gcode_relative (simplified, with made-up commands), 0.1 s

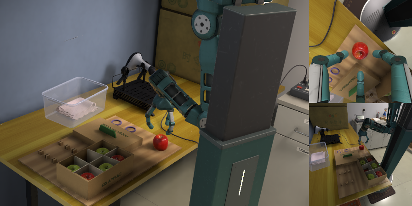R 297 -9 852, 0 0 -100, -46 89 0, 70, tips 0 -43 152, 38 22 152, -38 22 152. Base. Camera -961 928 1714, 74 -52 -44, -54 -84 9

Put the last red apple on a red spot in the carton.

G91 G1 X0.1 Y-0.1 Z-1.8 A0.0 B0.0 C0.0 S70.1
